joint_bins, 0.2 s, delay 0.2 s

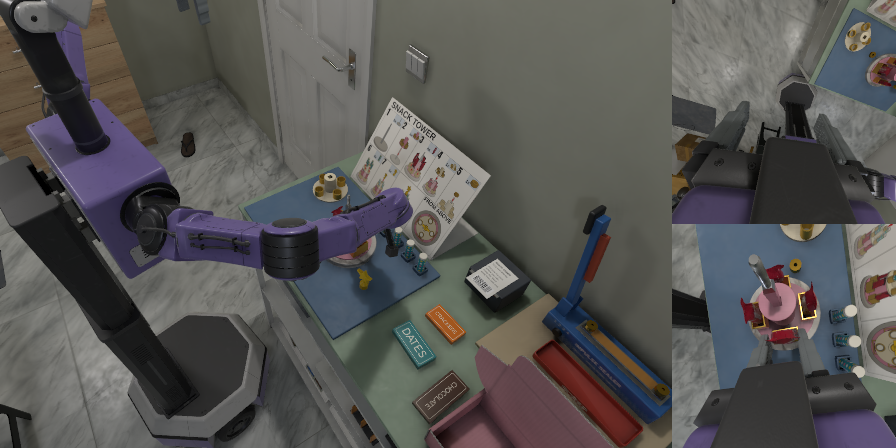R joints 139 63 16 93 -17 -66 -70, 498 -363 143, 7 50 -87, 99 -14 0, 38. L joints 157 34 55 78 16 -144 93, 443 226 543, 0 0 -100, 0 -100 0, 94. Torso joints 789. Base. Camera -56 -882 1056, 43 48 -76, 74 -67 0

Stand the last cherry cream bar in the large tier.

117 126 132 124 129 130 118 0 128 128 128 128 128 128 128 255 128 128 128 128
